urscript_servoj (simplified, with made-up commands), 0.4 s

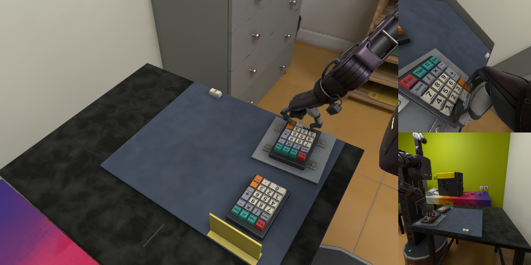R joints 24 76 -84 126 2 -49 86, 286 -259 63, -13 0 -99, 99 3 -13, 30, tips 12 10 91, 13 68 93, 5 36 62, -8 34 55, -17 33 50. Torso joints 655. Base. Camera 152 353 665, 43 -54 -72, -82 -56 -6
servoj([0.4250, 1.3262, -1.4641, 2.1960, 0.0265, -0.8506, 1.5052])
rq_move(160)
set_thumb([0.012, 0.010, 0.091])
set_index([0.013, 0.068, 0.093])
set_middle([0.005, 0.036, 0.062])
set_ring([-0.008, 0.034, 0.055])
set_little([-0.017, 0.033, 0.050])
set_torso([0.655])
set_base([0.000, 0.000, 0.0000])

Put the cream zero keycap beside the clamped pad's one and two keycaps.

servoj([0.4076, 1.3295, -1.4178, 2.1806, -0.1036, -0.8314, 1.5898])
rq_move(151)
set_thumb([0.012, 0.009, 0.091])
set_index([0.013, 0.071, 0.092])
set_little([-0.018, 0.033, 0.049])
set_base([0.000, 0.000, 0.0001])
